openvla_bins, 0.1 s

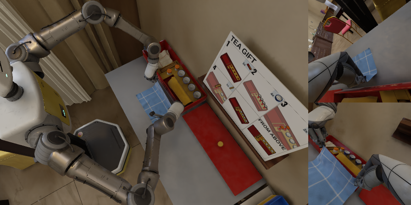R 121 34 1127, 9 10 99, 62 -78 3, 0, tips 17 41 135, 19 54 135, 7 48 68, -11 47 60. L 10 -148 1213, 43 34 84, 57 -82 4, 0, tips 17 -43 135, 18 -57 136, 7 -49 68, -11 -47 61. Base. Camera 1169, -6 -39 -92

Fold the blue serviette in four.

128 128 128 128 128 128 0 128 128 128 128 128 128 128 128 128 128 128 128 128 128 128 128 129 128 0 128 128 128 128 128 128 128 128 128 128 128 128 128 128 128
